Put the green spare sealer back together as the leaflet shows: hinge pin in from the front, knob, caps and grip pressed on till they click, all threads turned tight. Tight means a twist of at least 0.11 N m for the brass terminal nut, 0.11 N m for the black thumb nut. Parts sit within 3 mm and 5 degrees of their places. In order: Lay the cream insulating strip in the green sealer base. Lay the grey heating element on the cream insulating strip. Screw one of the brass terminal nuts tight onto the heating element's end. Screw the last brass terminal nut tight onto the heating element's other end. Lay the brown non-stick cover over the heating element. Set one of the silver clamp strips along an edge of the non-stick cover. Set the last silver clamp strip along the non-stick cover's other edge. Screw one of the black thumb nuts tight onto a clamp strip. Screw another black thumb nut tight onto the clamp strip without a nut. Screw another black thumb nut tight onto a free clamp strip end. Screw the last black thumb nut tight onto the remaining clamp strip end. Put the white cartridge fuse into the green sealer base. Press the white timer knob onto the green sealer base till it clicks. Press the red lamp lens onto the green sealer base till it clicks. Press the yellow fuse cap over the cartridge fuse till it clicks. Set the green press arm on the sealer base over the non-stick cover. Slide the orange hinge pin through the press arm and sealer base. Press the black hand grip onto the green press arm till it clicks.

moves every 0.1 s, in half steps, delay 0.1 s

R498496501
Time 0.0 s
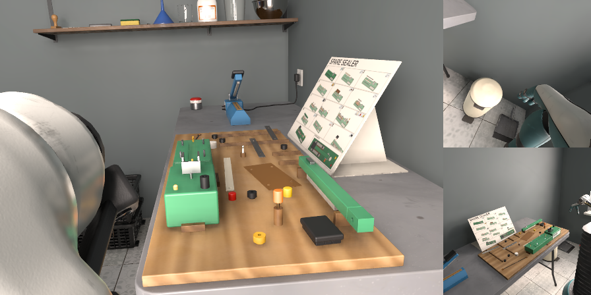C515 R503558271500600500600500493096t515488623i521606624m504606625r487607622l472604602e405531293

R498490501
R498478501e500482500
R499460503499500498500e501464504
R499444503e502450506
R498440504e502448503
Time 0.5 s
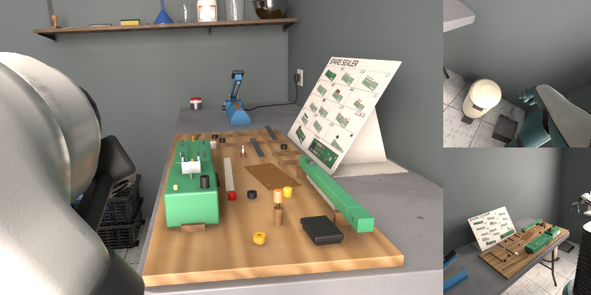C515 R504552271501600500600499493096t515488623i521606624m504606625r487607622l472604602e406528293

R497446502e502450503
R498450501e502450503
R498454501e501452504
R499456503e501452504
R499454503e501452504
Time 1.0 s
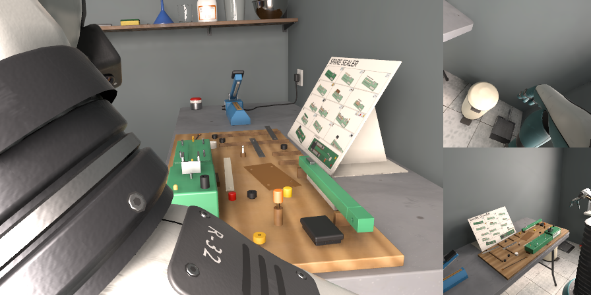C515 R503540271500600500600499493096t515488623i521606624m504606625r487607622l472604602e406516295

R498454504e501452504
R497454502e499452503
R497460502e501454504
R498468501e499456506
Re501472504
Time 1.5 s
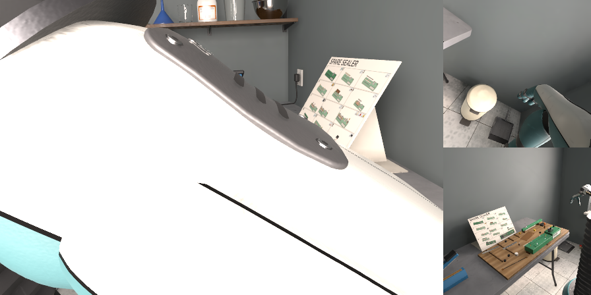C515 R503529271500600500600499493096t515488623i521606624m504606625r487607622l472604602e406504296

hold
hold
R498496501500500500500
hold
hold
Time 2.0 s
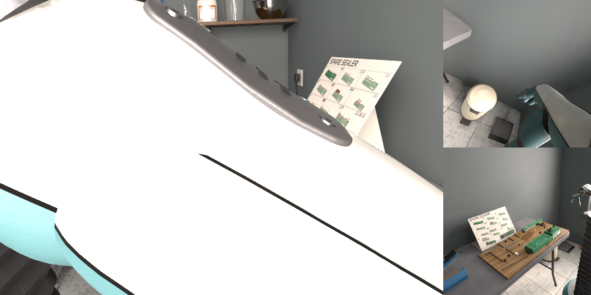C515 R503529271500600500600500493096t515488623i521606624m504606625r487607622l472604602e406501297

hold
R498494504i498500500m500487500r500495501
Ri496500500m500461491r500472499l501485506
Ri495500500m501443468r501440477l505454502
Rm502452453r502440452l507436478
Ri498500500m502475459r504464447l506451454
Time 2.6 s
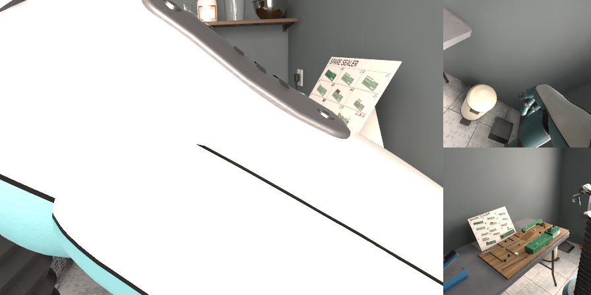C515 R503529271500600500600500493078t515488623i517605624m505557607r485561612l473574609e406501297

Rl504479458
Rm501499492l501499476
Rm500500498
R496498501500504500500t500509501i499491501r500500499l501501497
R485508496500514500500t500512501i499489501
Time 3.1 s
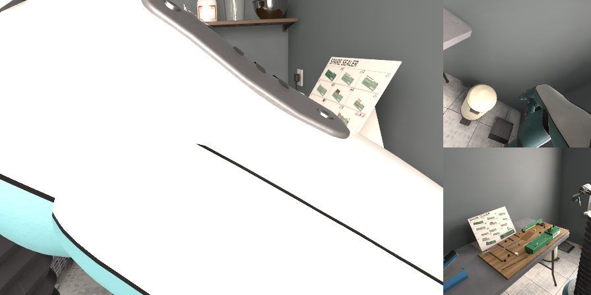C515 R503529271500600500600500493072t515488623i516605624m506543574r490540567l478539561e406501297

R473524489499528498500t500508501i500492501
R459538482498544497500t500505500i500494500l500500499
R449548479499556496500t500503501i500496501
R445552477499560496500t500511501i500489501m500500498r500500498l500500498
R445552477498562497500t500503500i500498500m500500499r500500499l501500500
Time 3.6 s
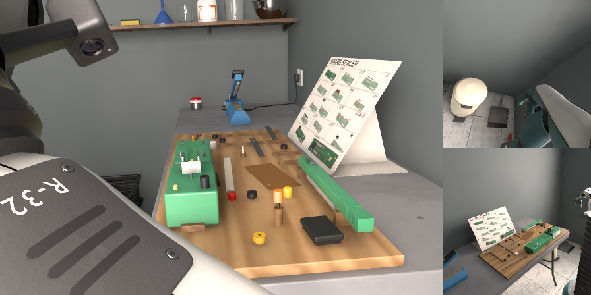C515 R496537267502600499593498464053t515499624i515592625m506544574r490540566l479539560e397506298

R445552477496560498500t500509500i500491500m500500498r500500498l500500499
R452548480497554499500t500497499i500505499m500500501r500500501l500500501
R463536485497542499500
R474522491499530498500
R488510496t500497500
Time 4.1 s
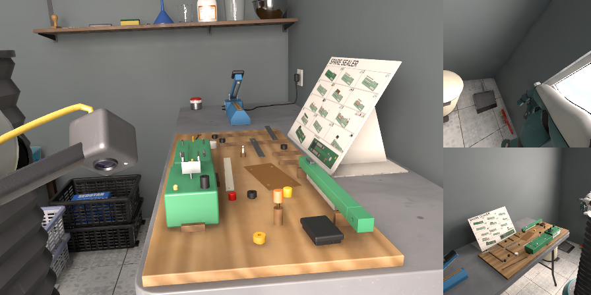C515 R483550261503600497564495424048t515504624i515591625m506544574r490540566l478539560e389511304

hold
R498496501498500501500
hold
R499496503
hold
B500501504
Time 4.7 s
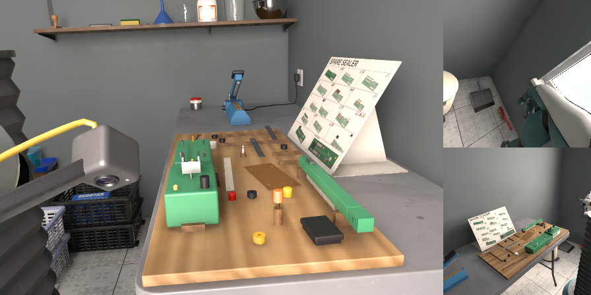C515 R482551260503600496561495421051t515502624i515592625m506544574r490540566l478539560e388512305

B499504511
B499508521
B499512531
B498515540
B497518548
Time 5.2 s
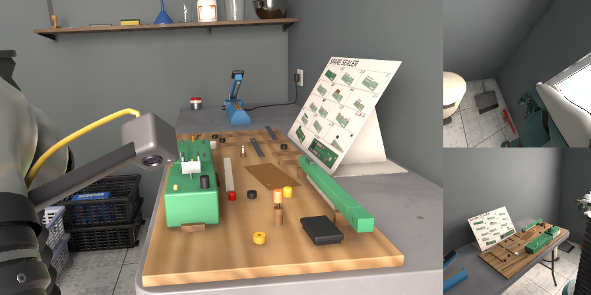C515 R489551270503600496566495425051t515502624i515592625m506544574r490540566l478539560e393512309

B496521556
B496523563
B495525569
B495526572
B495528578
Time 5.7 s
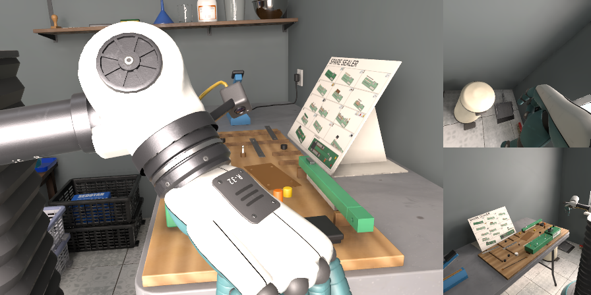C515 R510551309504600497580495441051t515502624i515592625m506544574r490540566l478539560e407512327

B495529580
B494530581
B494530581
B494530580
B495529578
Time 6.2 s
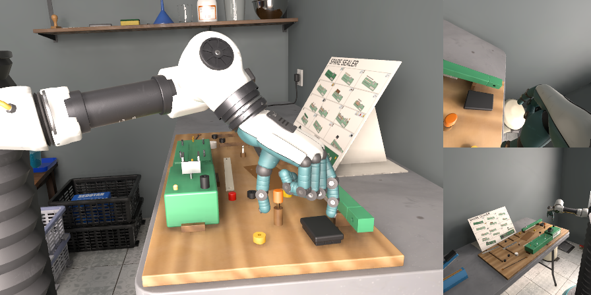C515 R524551370505600498594495467051t515502624i515592625m506544574r490540566l478539560e420512355

B495527575
B495525570
B495524565
B496522558
B497519552
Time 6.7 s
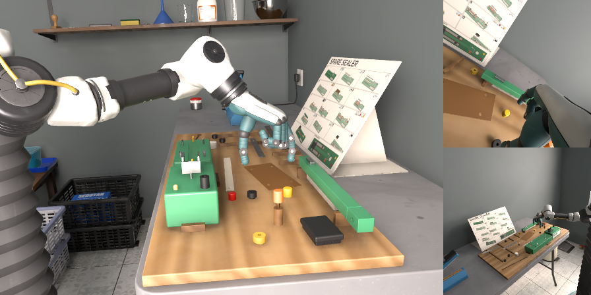C515 R521551421505600499600495492051t515502624i515592625m506544574r490540566l478539560e425512384

B498515543
B498512534
B499509524
B499506515
hold
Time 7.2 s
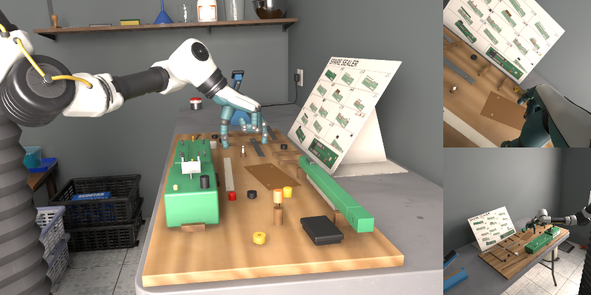C515 R512551455505600500599495509051t515502624i515592625m506544574r490540566l478539560e424512400

hold
hold
hold
hold
R497500502
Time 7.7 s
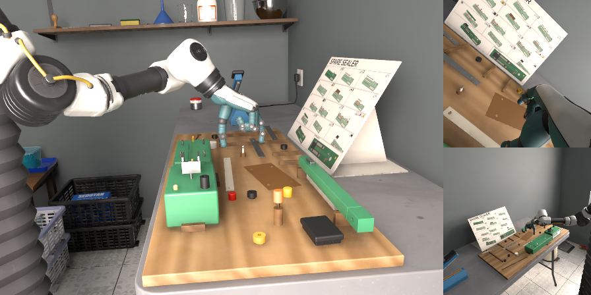C515 R511551457505600500599495510051t515502624i515592625m506544574r490540566l478539560e423512401

R495516506
R495536511500498500500
R495546513
R495542513
R495524511
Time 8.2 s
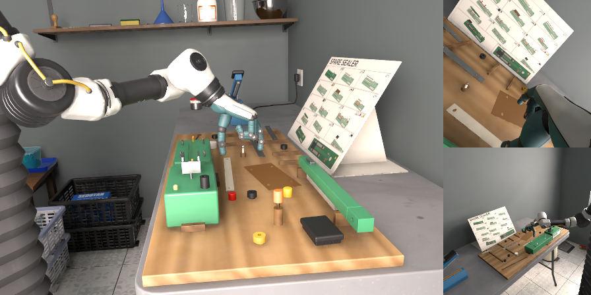C515 R510558458505600500599495511051t515502624i515592625m506544574r490540566l478539560e421513403

R498508504
hold
R497496499500498500500
hold
hold
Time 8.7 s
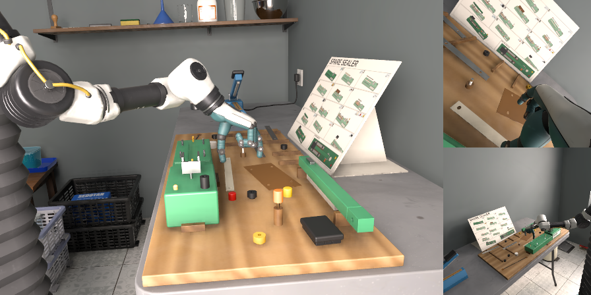C515 R510561459505600500599495511051t515502624i515592625m506544574r490540566l478539560e420514405

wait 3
R498494501
hold
R498494501
hold
hold
R496512498
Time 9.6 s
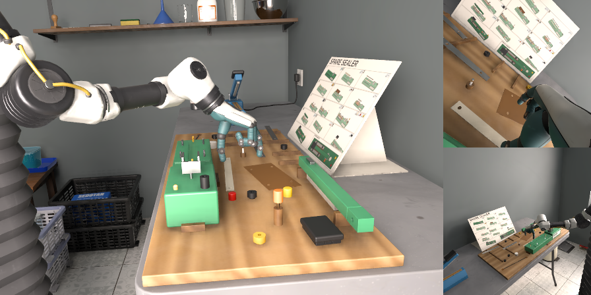C515 R510561460505600500599495512051t515502624i515592625m506544574r490540566l478539560e420513405

R497528495
R495534496
R499528498
R507514500
R517502500
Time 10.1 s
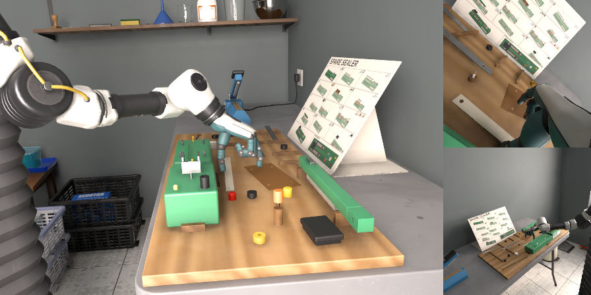C515 R510567459505600500599495512051t515502624i515592625m506544574r490540566l478539560e419514406

R523498498
R523498498t500502500
R523496498
R522498500t500503500
hold
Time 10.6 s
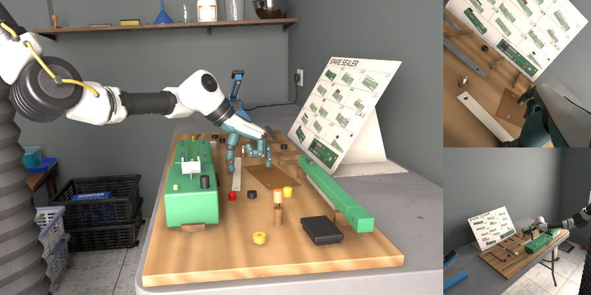C515 R516568459504600500599496512051t515501624i515592625m506544574r490540566l478539560e423512409

R503496501
hold
Rt500503500
hold
R497490499i500491491
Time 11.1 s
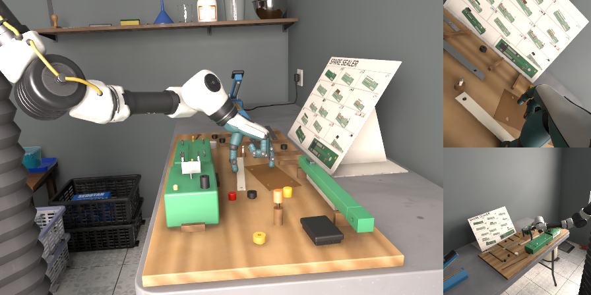C515 R517568459505600500599495512050t515502624i515592625m506544574r490540566l478539560e424511410

R496476501500502500500t500501500i501487482
R485470493500508500500i501488483
R471472479501518504500i501491490
R460482470500524507500i501490498
R462490470501522504500i501491500
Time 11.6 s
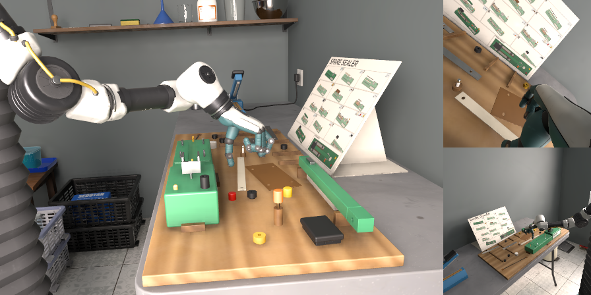C515 R513563456503600500600497504041t515504624i516575607m506544574r490540566l478539560e423512407

R472498481499514503500t501512498i501496499m500500499r500500499l501500499
R486500490499506503500t500504494i500496500m500500501r500501500l501500500
Rt501509487i501496500m500500501r500501500
Rt500508484i500496501m500500501r500500501
Rt500509488i500498500
